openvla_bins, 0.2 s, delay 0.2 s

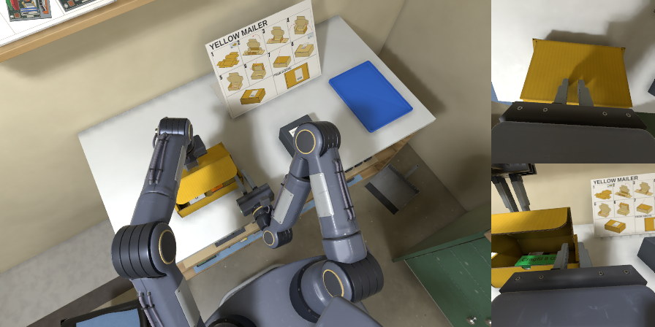R -17 40 1031, -50 -75 43, 87 -47 17, 18. L -168 5 988, 1 37 93, 87 -47 17, 18. Base. Camera 1078, -3 -40 -92

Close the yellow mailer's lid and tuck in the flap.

132 138 123 124 130 127 42 128 128 128 128 128 128 42 128 128 128
